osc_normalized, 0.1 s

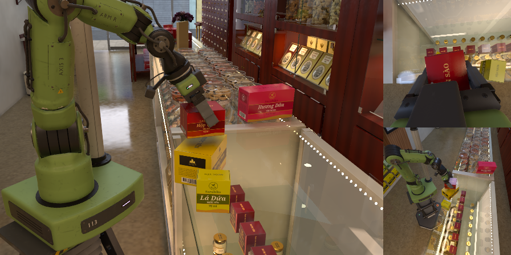R 247 288 171, 33 42 -85, 78 -62 0, 83. Camera 721 -406 463, -56 74 -36, 80 60 0

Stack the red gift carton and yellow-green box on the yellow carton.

[0.000, 0.003, -0.025, 0.000, 0.000, 0.000, -0.40]
